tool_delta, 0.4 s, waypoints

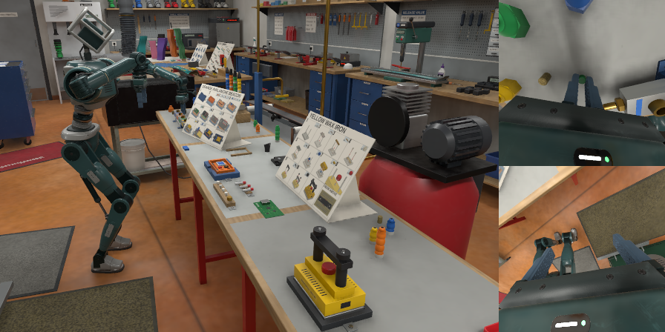R -526 390 1904, 0 100 0, 8 0 -100, 110. L -449 603 2597, -1 100 0, -19 0 -98, 13. Base. Camera 622, 0 36 93, 100 1 0

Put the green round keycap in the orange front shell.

R500500500 L500500492500500500487 B500500500
